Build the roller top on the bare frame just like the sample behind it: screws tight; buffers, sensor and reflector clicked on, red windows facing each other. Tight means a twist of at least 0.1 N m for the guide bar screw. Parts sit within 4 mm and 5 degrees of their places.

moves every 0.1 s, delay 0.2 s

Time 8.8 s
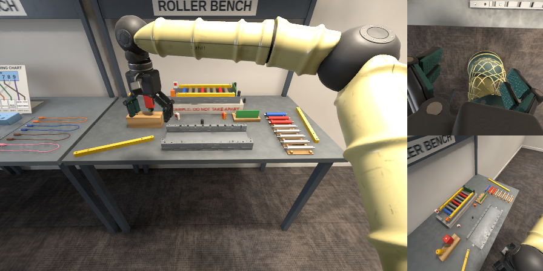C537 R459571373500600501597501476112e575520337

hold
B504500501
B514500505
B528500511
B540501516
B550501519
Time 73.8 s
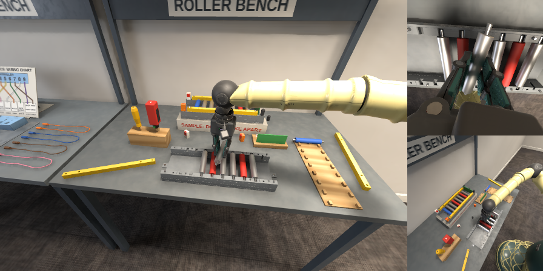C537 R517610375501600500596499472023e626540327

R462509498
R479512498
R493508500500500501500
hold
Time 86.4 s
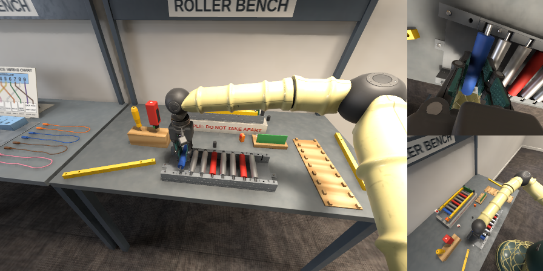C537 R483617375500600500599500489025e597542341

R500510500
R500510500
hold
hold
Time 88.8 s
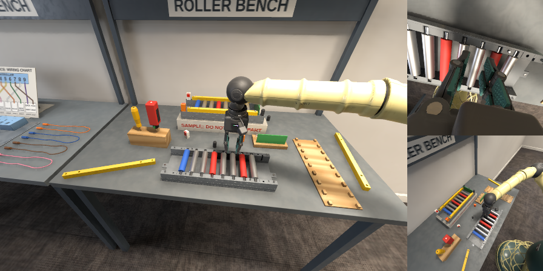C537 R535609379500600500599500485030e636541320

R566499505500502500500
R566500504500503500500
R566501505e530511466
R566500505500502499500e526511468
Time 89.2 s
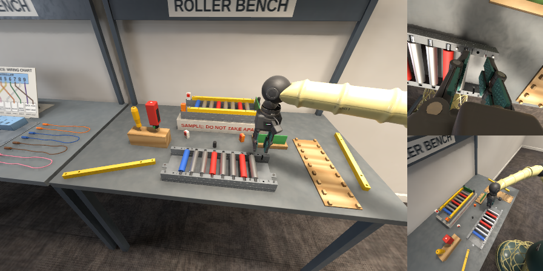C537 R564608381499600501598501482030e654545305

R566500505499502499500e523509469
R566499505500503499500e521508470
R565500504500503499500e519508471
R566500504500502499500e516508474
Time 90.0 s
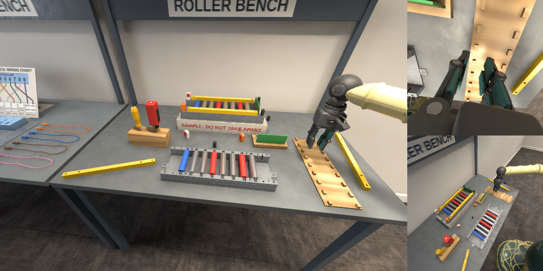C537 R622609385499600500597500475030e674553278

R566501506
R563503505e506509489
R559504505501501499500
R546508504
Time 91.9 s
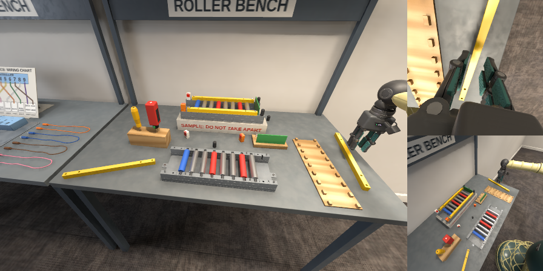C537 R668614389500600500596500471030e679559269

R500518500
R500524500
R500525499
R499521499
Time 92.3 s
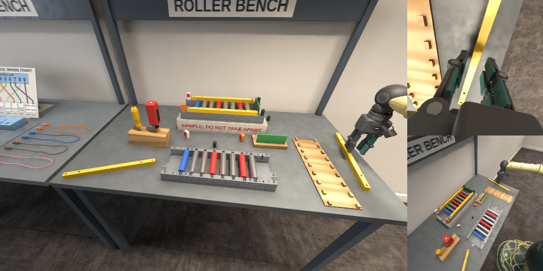C537 R668620389500600500596500471034e679561269

R499515500
R499508500
hold
hold
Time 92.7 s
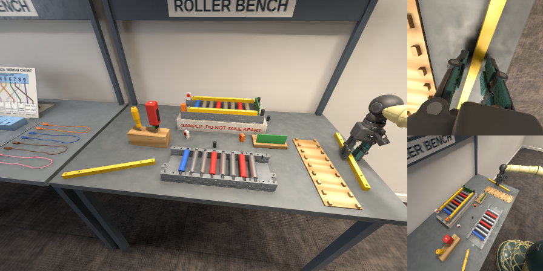C537 R668628389500600500596500471034e679563270

R499499500
R499500500500500500466
hold
hold
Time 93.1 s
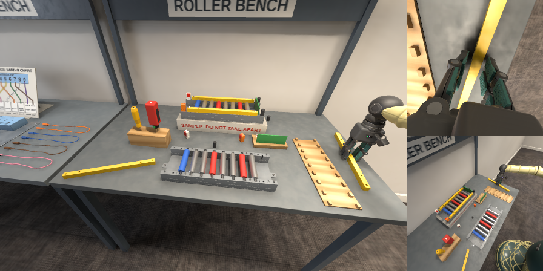C537 R668628389500600500596500471034e679564269

hold
R499497500
R498486500
R495473500
R483462501500502500500
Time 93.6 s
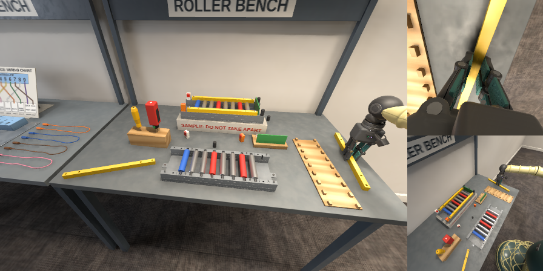C537 R668628389500600500596500471017e679564269

R468458501500505500500e496486504
R452464502500511499500e494487509
R442475502499515499500
R437486502499518500500
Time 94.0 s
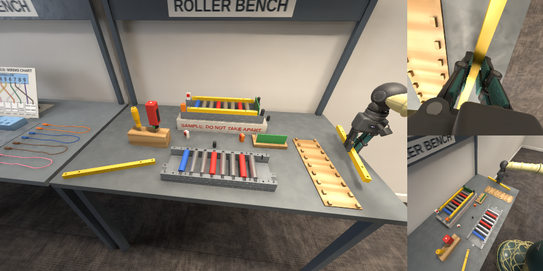C537 R661614389500600501595500467017e678559270

R435493502500519501500
R435498501500519501500
R434500501500519500500e487493523
R434500502500520500500e485494526
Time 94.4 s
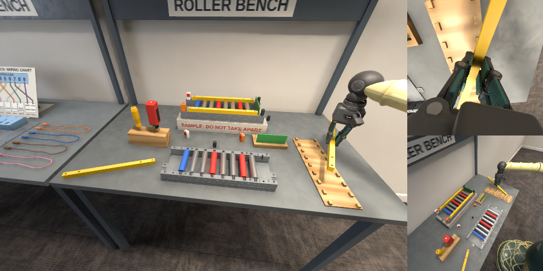C537 R635607390501600500583500445017e674553276

R434500502500520501500
R434500501500519501500
R434500501500519500500
R434499502500520500500
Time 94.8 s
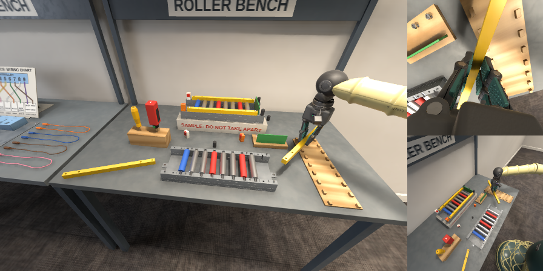C537 R607607390501600500563500423017e668549287

R435499502500520501500e473489532
R435500502500519501500e472491532
R435500502500519500500e468491533
R434500502500520500500
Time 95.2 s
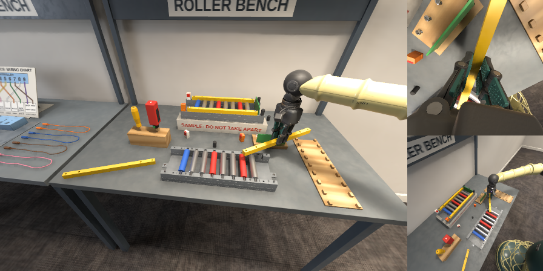C537 R579607391501600500538500408017e657543300

R434500501500519500500
R435500501501518501500
R436501502501517501500
R440503502500513500500
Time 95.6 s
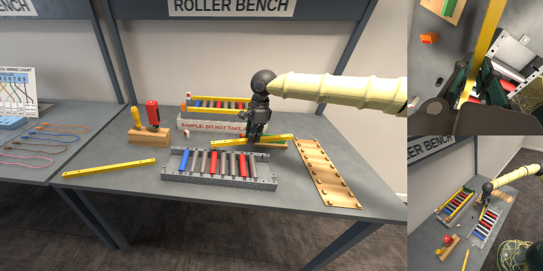C537 R551607391501600500510499400017e642538314

R447506502500508500500
R462509501
R479511500
R492508500
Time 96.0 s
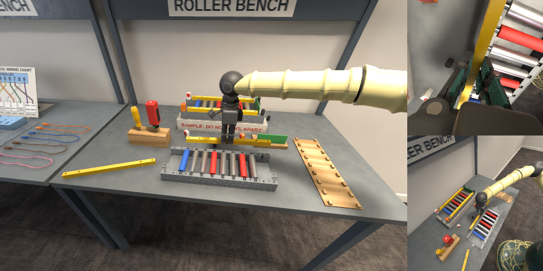C537 R525609392501600499490500400017e624534326

hold
hold
hold
hold
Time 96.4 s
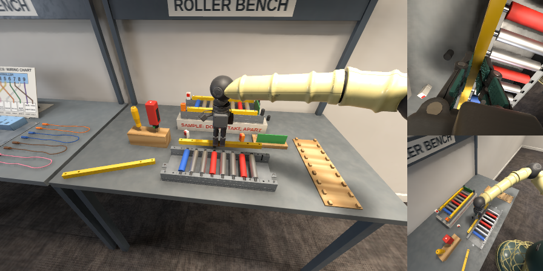C537 R520612392500600500490500401017e620536329

hold
R501500499
hold
R501500500
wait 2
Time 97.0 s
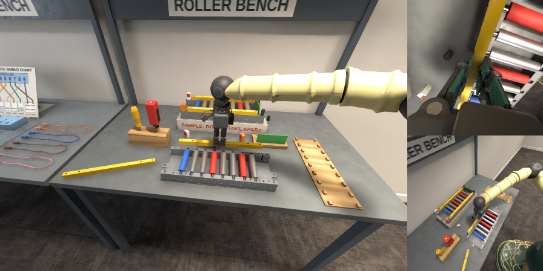C537 R520612392500600500490500401017e620536329

hold
R499500498e502504501
R499501495e503504500
R499502495e502501499
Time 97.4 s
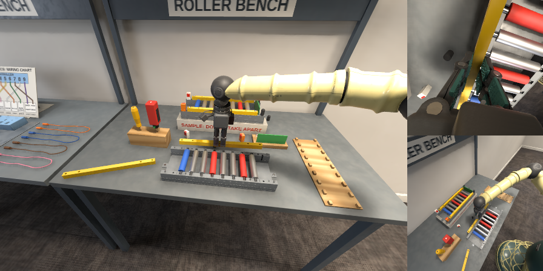C537 R520612392500600500490500401017e620536329

R499502495
R499503495
R499504496
R499504496
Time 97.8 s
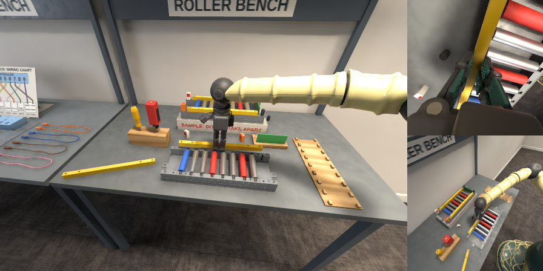C537 R520613390500600500490500401017e621537329

R499503496
R500504498
R499505500
R499506500
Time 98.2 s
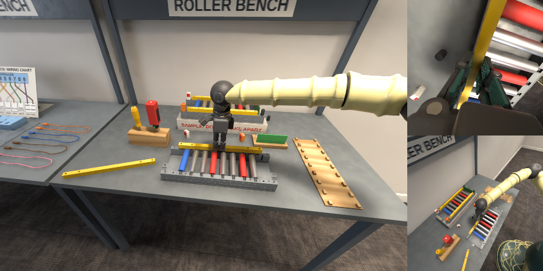C537 R519615388500600500490500401017e622537328

R500505500
R500498500
hold
R499498500500500499500
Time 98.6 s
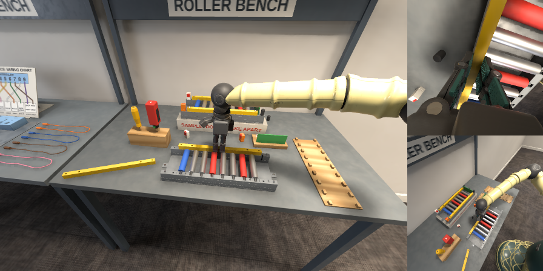C537 R519617388499600500489500401018e622538329

hold
hold
hold
R500493502
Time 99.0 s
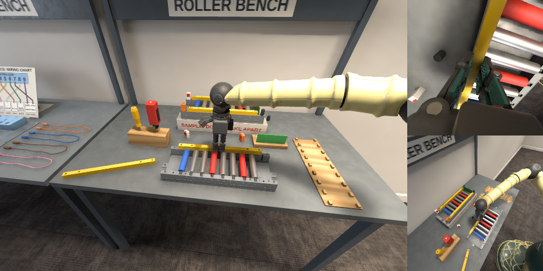C537 R519616388500600500489500401017e621538329

R501487504
R501487509
R501492511
R500497507
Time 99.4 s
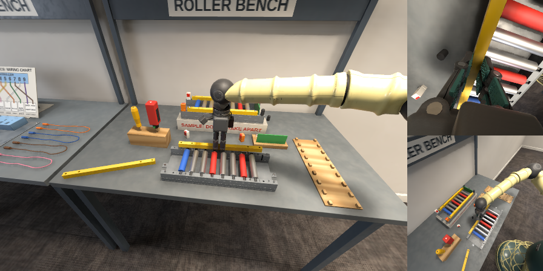C537 R520613389500600500490500401017e621537328

hold
R500499500
hold
hold
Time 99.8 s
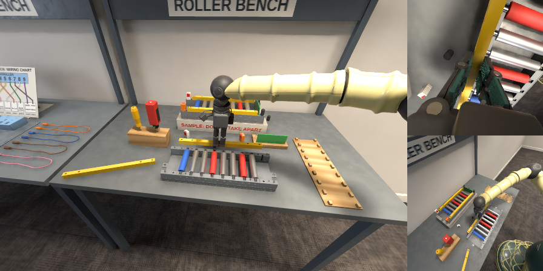C537 R520612392500600500489500401017e620536329

R499501497
R499502495
R499502495
R500502495
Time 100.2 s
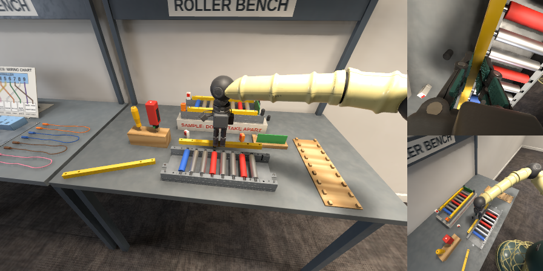C537 R520612391500600500489500401017e620536329

R500503495
R499503496
R499504496
R499504496
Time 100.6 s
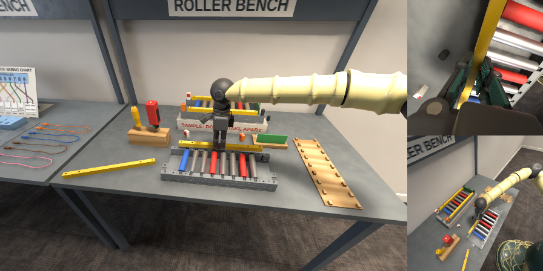C537 R520613389500600500489500401017e621536328

R500504498
R500504500
R499505500
R499505500
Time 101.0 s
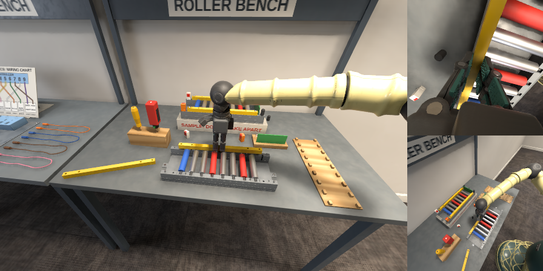C537 R519615388500600500489500401017e621537328

R500503500
hold
hold
R500501500500500499516
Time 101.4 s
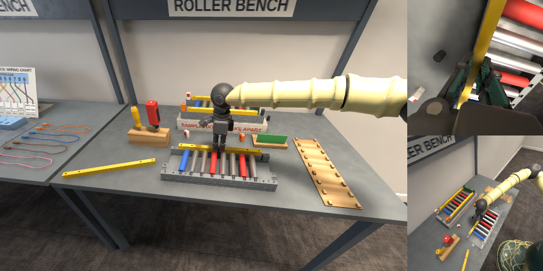C537 R519617388499600500489500401017e622538329

hold
hold
hold
hold
R497492500
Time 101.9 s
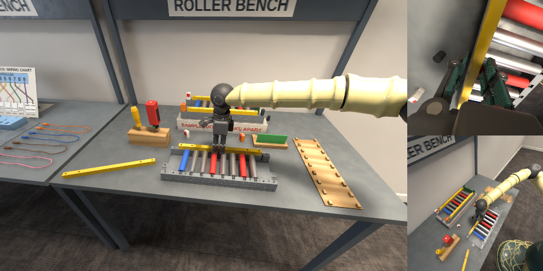C537 R519617388500600500489500401034e622538329

R492482500
R476478501500499500500
R457483501
R443490502500498499500
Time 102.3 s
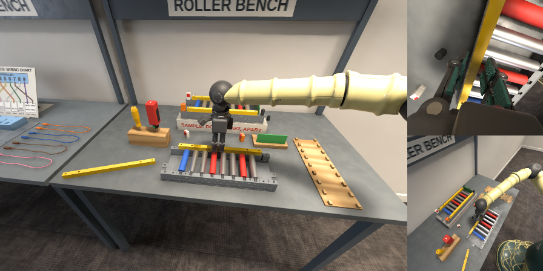C537 R518614388500600500489500401034e620536328

R437494503500498500500
R436497502500498500500
R436500501500498500500
R436502502501498500500
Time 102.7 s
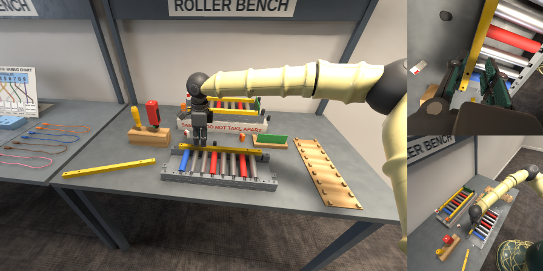C537 R496608389500600500492500400034e602533336

R436503502501498501500
R440505502501498501500
R445508501500498500500
R458512501
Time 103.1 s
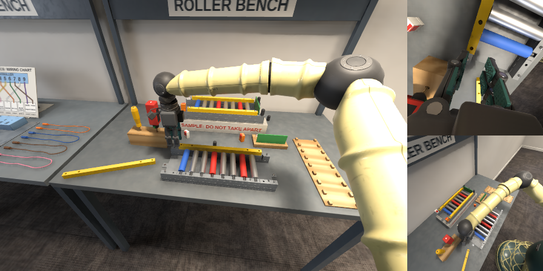C537 R469609389501600500495500400034e578534343

R474514501501499501500
R489510501
R497504500
hold
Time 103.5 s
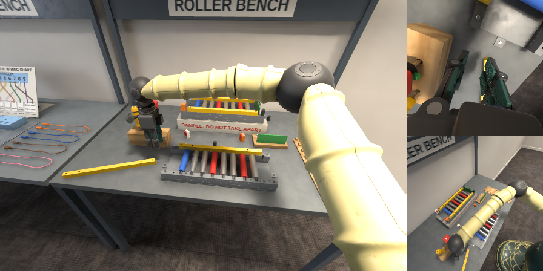C537 R450613390501600499497499400034e560538346

hold
hold
B500500507
B500500521
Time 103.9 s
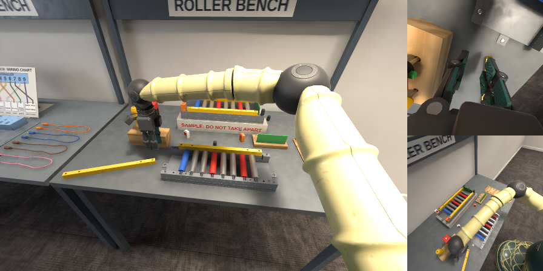C537 R449614390500600500497500400034e559538346

R498501499 B500500539
B500500553
R498500500 B500500560
R499499500 B500500559
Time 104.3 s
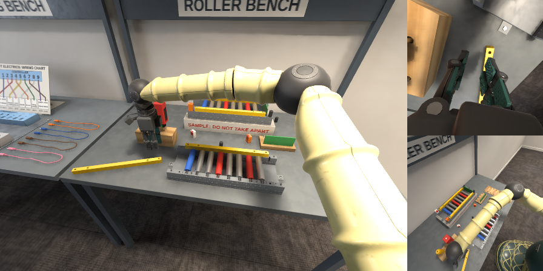C537 R449614390500600500497500400034e559538346

B500500552
B500500539
B500500521
R502500500
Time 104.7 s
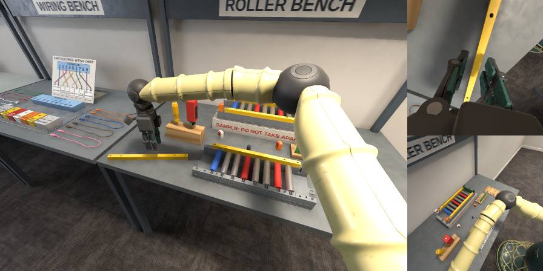C537 R449614390500600500497500400034e559538346

R503500500
hold
hold
R500509500
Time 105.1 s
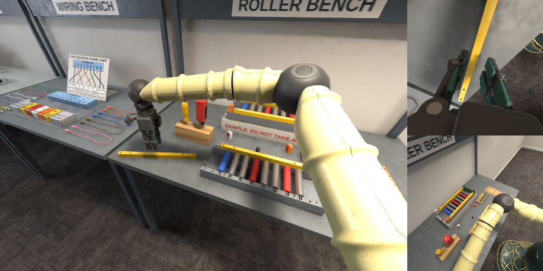C537 R449614390500600500497500400034e559538346

R502519501
R502525501
R501525500
R500522500
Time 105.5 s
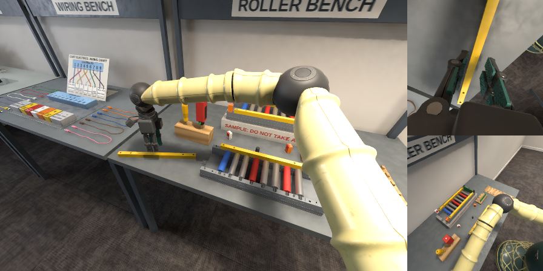C537 R449618390500600500497500400034e559540347

R500516500
R500508500
hold
hold
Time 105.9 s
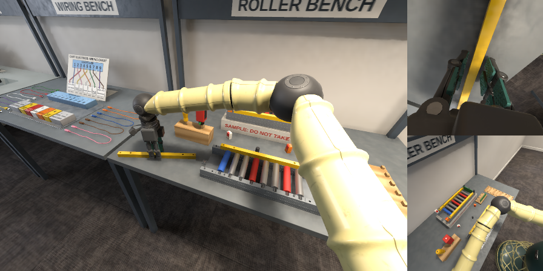C537 R450628390500600500497500400034e559545348

R500500500500500500466
hold
hold
hold
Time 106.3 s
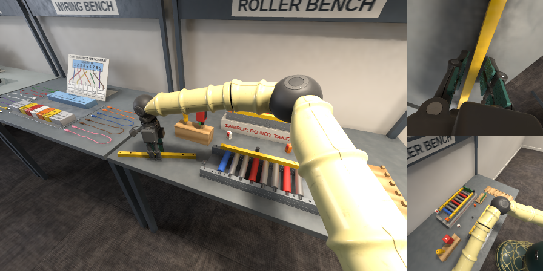C537 R450628390500600500497500400027e559545348

R500498500
R500488499
R502475499
R511463495500501500500
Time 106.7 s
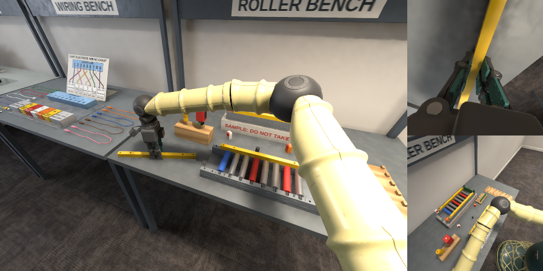C537 R450628390500600500497500400017e559545348

R523458491500502500500
R537463485500503500500
R547471480499505500500
R553482477499506500500
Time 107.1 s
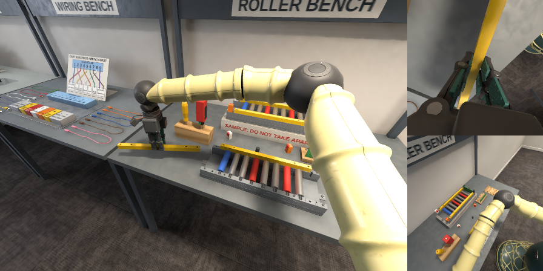C537 R456613387500600501495501400017e565537345

R556490477499506500500
R557495476499506499500
R558498476499506499500
R558500476499506499500
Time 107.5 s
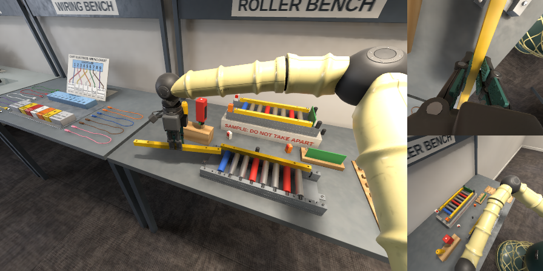C537 R479606378499600501487501401017e588529339

R558500476499506500500
R557500475499506500500
R557500475499506499500
R557500476499506499500
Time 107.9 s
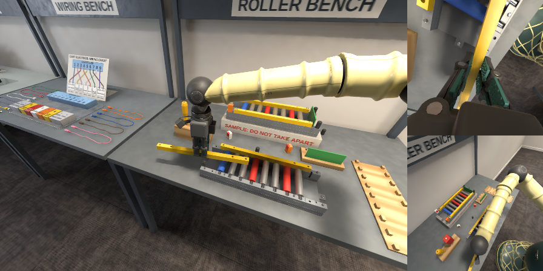C537 R504606368499600501478501403017e612526328

R557500476499506499500
R557501476499506499500e551507461
R556502476499505500500
R552505477499504500500
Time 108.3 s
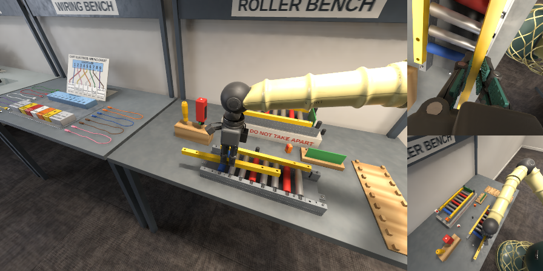C537 R528606358499600501469501405017e634525313

R545506480499503499500
R531510487
R517512493
R508509497
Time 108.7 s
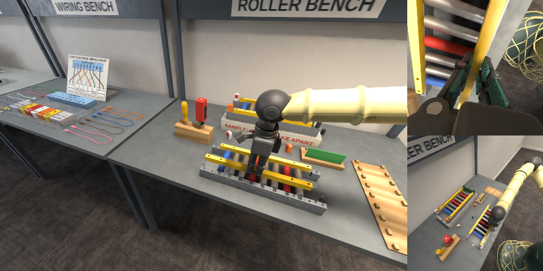C537 R549608349499600500464500407017e653529296

hold
hold
hold
hold
